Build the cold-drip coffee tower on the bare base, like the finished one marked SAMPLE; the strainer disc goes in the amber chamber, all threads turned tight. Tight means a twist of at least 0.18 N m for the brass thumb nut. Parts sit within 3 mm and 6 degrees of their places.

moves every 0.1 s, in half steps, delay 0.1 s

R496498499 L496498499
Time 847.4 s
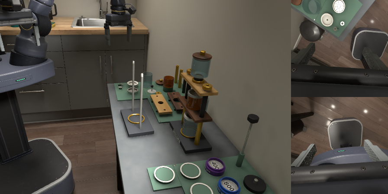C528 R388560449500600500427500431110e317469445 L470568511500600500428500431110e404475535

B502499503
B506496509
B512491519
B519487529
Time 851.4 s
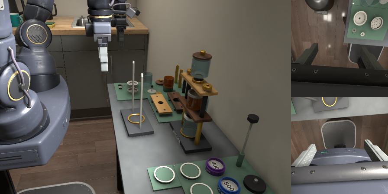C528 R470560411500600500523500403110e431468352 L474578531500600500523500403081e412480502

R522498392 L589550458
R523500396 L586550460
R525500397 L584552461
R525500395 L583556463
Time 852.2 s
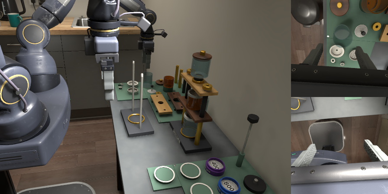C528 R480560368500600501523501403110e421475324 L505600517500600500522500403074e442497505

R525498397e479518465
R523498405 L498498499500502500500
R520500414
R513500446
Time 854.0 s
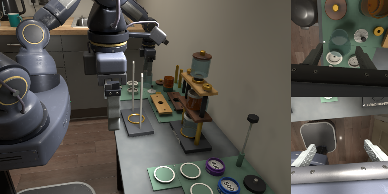C528 R486560346500600500523500403110e416479318 L506608517500600500522500402074e445501506

L498536499
L498520499
hold
hold
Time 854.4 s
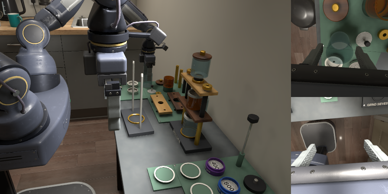C528 R486560346500600500523500403110e416479318 L506613517500600501522501403074e447503506

L498500499500500500477
L498500499
hold
hold
hold
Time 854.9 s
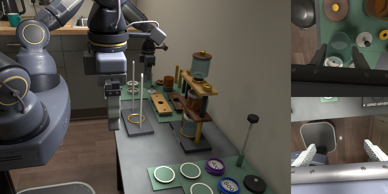C528 R486560346500600500523500403110e416479318 L506613517500600501522501403055e447503506

hold
L498498499500502500494
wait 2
L498472499
L499444498
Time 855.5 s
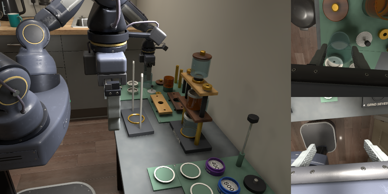C528 R486560346500600500523500403110e416479318 L506612517500600501522501402055e447502506

L503426488500502500500
R496498499 L506426477500504500500
L514420456500510500500
L517416440500516500500
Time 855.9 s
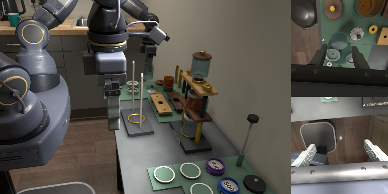C528 R486560346500600500523500403110e416479318 L508595511500600501517501401055e442495502

L520414422500520500500
L517420416500522500500e489474474
L513422408500524500500
L507426407498524499500
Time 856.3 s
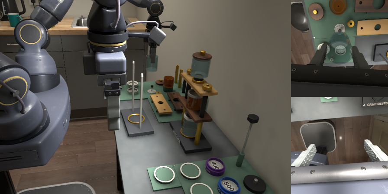C528 R486560346500600500523500403110e416479318 L511580496500600501503501400055e440489496

L504430405500524500500
L500434404500524500500
L495434401500526500500
L488436401499526502500
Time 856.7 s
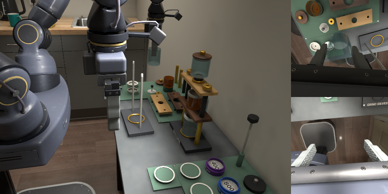C528 R486560346500600500523500403110e416479318 L512567476500600501485501401055e438484489

L482438400499526502500
L478442400498526499500
L470444398498528499500
R498498501 L464448399500528500500
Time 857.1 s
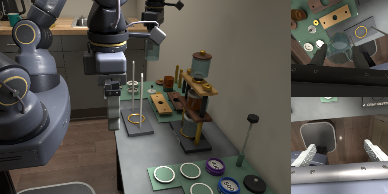C528 R486560346500600500523500403110e416479318 L507555455500600500467500406055e436480483

L458454397500528500500
L453464402500528500500
L454488421499522502500
L462510442500516500500
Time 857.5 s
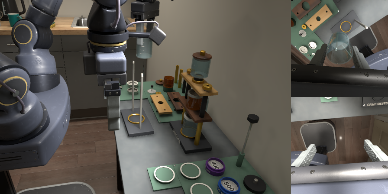C528 R486560346500600500523500403110e416479318 L498548434500600501449501414055e434478478

L477516471498508499500
L490506491498504499500
hold
hold
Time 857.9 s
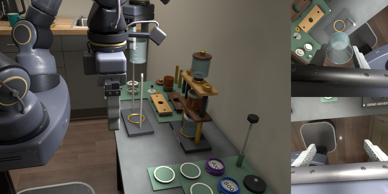C528 R486560346500600500523500403110e416479318 L496550432500600500447500415055e433477477

hold
hold
L498500501
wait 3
L498534501
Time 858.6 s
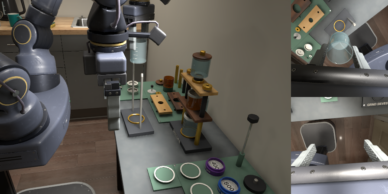C528 R486560346500600500523500403110e416479318 L496550432500600500447500415055e433478477

L498570501
L497600503
L499604504
L497610503
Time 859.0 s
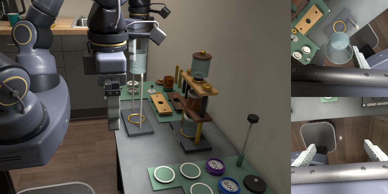C528 R486560346500600500523500403110e416479318 L496565432500600500447500415055e439480477

L498612501
L498614501e552536494
L498610501
L498606501
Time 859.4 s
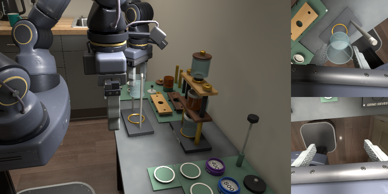C528 R486560346500600500523500403110e416479318 L496591432500600500447500415055e449487475

L498598501
L498570501
L498546501
L498528501
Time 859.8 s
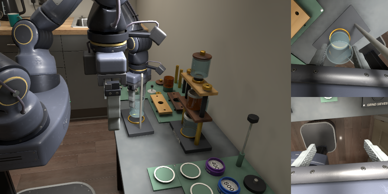C528 R486560346500600500523500403110e416479318 L496606432500600500447500415055e457494472

L498522501
L498514501
hold
hold
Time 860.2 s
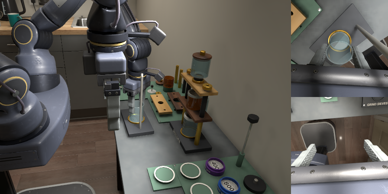C528 R486560346500600500523500403110e416479318 L496610432500600500447500415055e458495471

L499502502500500500515
hold
hold
hold
hold
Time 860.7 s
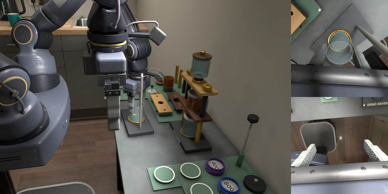C528 R486560346500600500523500403110e416479318 L496611432500600500447500415070e458495471

hold
L499478502
L503444505
L511416513
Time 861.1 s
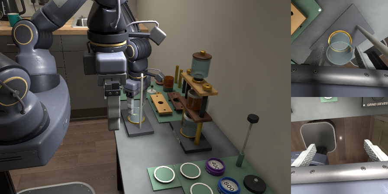C528 R486560346500600500523500403110e416479318 L497606433500600500447500415070e456493472

L521404529
L533414547500500500506
L542426564
L546448581
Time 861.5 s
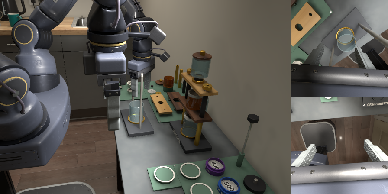C528 R486560346500600500523500403110e416479318 L503589441500600500446500416070e449488479

L544470595
L538492602
L529506606
L516518606
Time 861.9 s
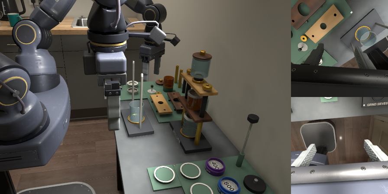C528 R486560346500600500523500403110e416479318 L511585458500600500446500416070e447490487

L505528607e494520550
L494534602
L484538603
L472542598
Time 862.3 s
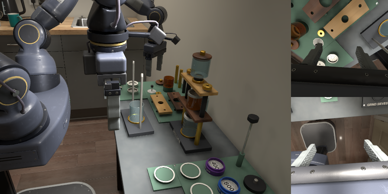C528 R486560346500600500523500403110e416479318 L512591480500600500446500416076e445494497

L463542594
L454544589
L447544585
L440544581
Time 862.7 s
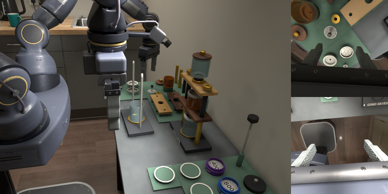C528 R486560346500600500523500403110e416479318 L504601499500600500446500416076e440496505

L433542575
L432538566
L440530552
L458518530
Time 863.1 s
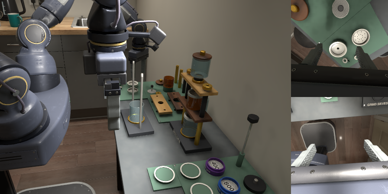C528 R485560346500600500523500403110e416479318 L490610514500600500447500415076e434496511

L480508513
hold
hold
hold
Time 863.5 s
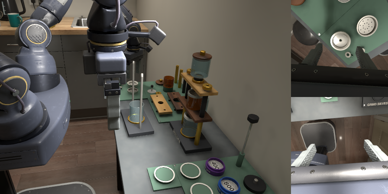C528 R486560346500600500523500403110e416479318 L488611516500600500447500416076e432496512

L498498499
L498504499
L497526497
L495550496
L495560496
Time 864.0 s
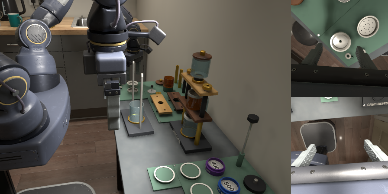C528 R486560346500600500523500403110e416479318 L487618516500600500447500415076e435499513

L496554499
L498530499500500500500
L498510499
hold
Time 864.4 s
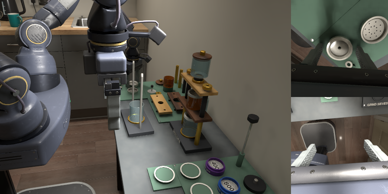C528 R486560346500600500523500403110e416479318 L487623516500600500447500416076e439503514

L498498499500500500477
hold
hold
hold
hold
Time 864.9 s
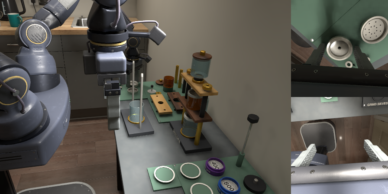C528 R486560346500600500523500403110e416479318 L487623516500600500447500415057e439503514

hold
hold
L500498500500500500495
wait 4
L498474499
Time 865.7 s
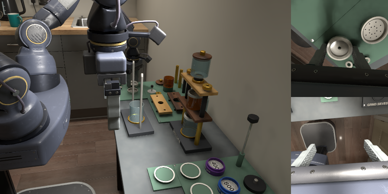C528 R486560346500600500523500403110e416479318 L487623516500600500447500416057e439503514

L499450498
L500432492
L499432483
L503424468
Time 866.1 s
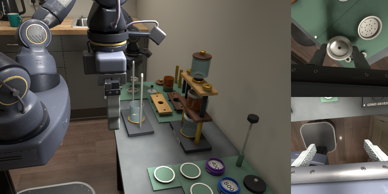C528 R486560346500600500523500403110e416479318 L487614515500600500447500415057e433496511

L503416451
L505414439
L505416429e471462469
L507420423
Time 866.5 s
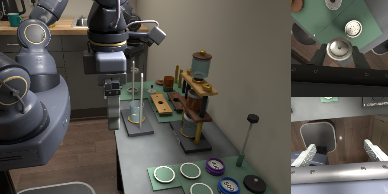C528 R486560346500600500523500403110e416479318 L488597505500600500447500415057e427487505

L508424421
L509424417
L506430419
L507430415
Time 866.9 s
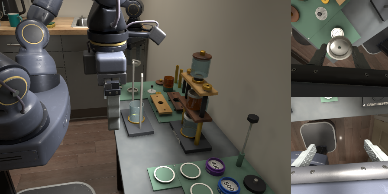C528 R486560346500600500523500403110e416479318 L490582489500600500447500415057e424482498

L508432413
L510434411
L508438411
L509440409
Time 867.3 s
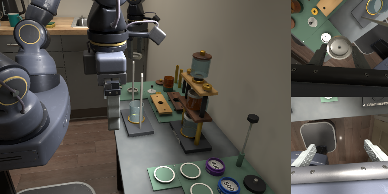C528 R486560346500600500523500403110e416479318 L492568470500600500447500415057e424479492

L507442407
L509446403
L509454403
L509468401
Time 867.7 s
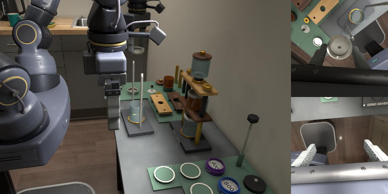C528 R486560346500600500523500403110e416479318 L494557451500600500447500415057e428478486

L509486401
L507518423
L504542455
L500536485
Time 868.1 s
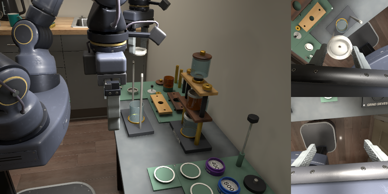C528 R486560346500600500523500403110e416479318 L496557433499600501447500416057e436480479

hold
L498500501
hold
L498504499
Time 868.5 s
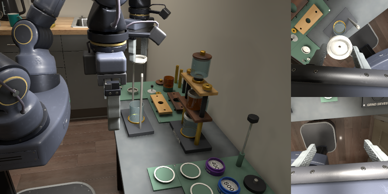C528 R486560346500600500523500403110e416479318 L496560432500600500447500415057e437480479

L498530501
L496562501
L495588503e532522503
L498602501
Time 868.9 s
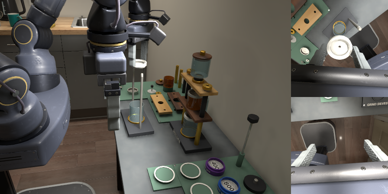C528 R486560346500600500523500403110e416479318 L496569432500600500446500416057e441482478

L497606503
L496604501
L496596501
L498584501
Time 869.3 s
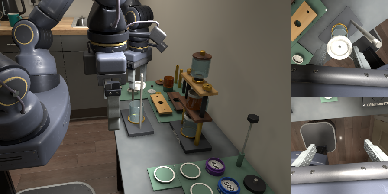C528 R486560346500600500523500403110e416479318 L496590432499600500447500415057e450489477

L497560503
L498534501500500500500
L498522501
L498520499
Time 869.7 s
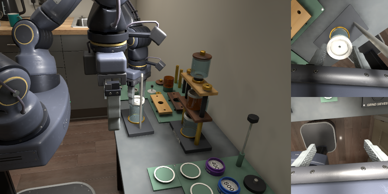C528 R486560346500600500523500403110e416479318 L496602432499600500447500416057e455492475

L498514499
hold
hold
L498502501500500500515
hold
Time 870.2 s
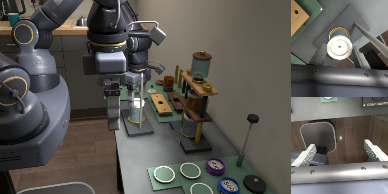C528 R486560346500600500523500403110e416479318 L496604432499600500447500415057e455493475

hold
hold
hold
hold
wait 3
